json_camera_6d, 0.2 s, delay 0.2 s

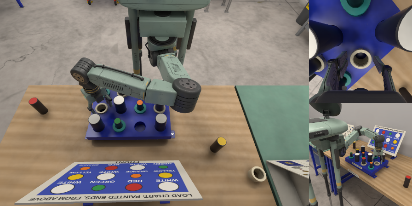R -255 19 798, -2 55 84, -75 54 -37, 71. Base. Camera 770, 3 -54 -84
{"arm": {"position": [-0.255, 0.019, 0.798], "rotation": [0.658, 0.638, -0.399, -0.752, 0.543, -0.373], "gripper": 0.071}, "base": [0.000, 0.000, 0.000]}

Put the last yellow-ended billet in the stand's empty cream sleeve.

{"arm": {"position": [-0.244, -0.018, 0.731], "rotation": [0.659, 0.638, -0.399, -0.752, 0.543, -0.374], "gripper": 0.071}, "base": [0.000, 0.000, 0.000]}
